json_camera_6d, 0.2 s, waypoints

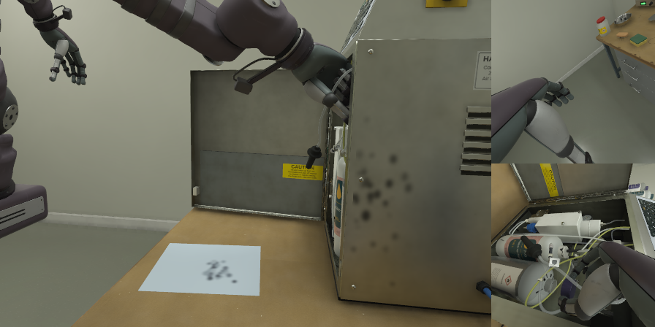R 187 -62 572, 65 74 -17, 41 -16 90, 16, tips 17 19 140, 15 61 141, 7 37 66, -9 37 58, -23 36 52. L -536 -255 1062, -2 99 17, -15 17 -97, 114, tips 15 24 137, 21 -109 141, 4 -109 141, -13 -110 136, -28 -111 118. Camera 309, 2 -99 -17
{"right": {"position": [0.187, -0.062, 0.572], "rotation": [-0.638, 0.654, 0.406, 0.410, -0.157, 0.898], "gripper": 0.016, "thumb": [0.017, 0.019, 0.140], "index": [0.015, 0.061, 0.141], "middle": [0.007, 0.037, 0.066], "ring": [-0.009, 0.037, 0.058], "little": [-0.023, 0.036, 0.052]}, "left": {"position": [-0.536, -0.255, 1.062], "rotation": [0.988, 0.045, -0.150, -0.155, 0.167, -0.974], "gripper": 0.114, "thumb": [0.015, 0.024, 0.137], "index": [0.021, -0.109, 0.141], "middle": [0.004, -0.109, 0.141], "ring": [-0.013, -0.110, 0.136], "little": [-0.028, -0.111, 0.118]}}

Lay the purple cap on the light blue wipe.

{"right": {"position": [0.187, -0.064, 0.573], "rotation": [-0.644, 0.648, 0.406, 0.416, -0.149, 0.897], "gripper": 0.001, "thumb": [0.016, 0.040, 0.135], "index": [0.018, 0.039, 0.132], "middle": [0.007, 0.037, 0.066], "ring": [-0.009, 0.037, 0.058], "little": [-0.023, 0.035, 0.052]}, "left": {"position": [-0.536, -0.254, 1.063], "rotation": [0.988, 0.043, -0.150, -0.155, 0.167, -0.974], "gripper": 0.114, "thumb": [0.015, 0.024, 0.137], "index": [0.021, -0.109, 0.141], "middle": [0.004, -0.109, 0.141], "ring": [-0.013, -0.110, 0.136], "little": [-0.028, -0.111, 0.118]}}
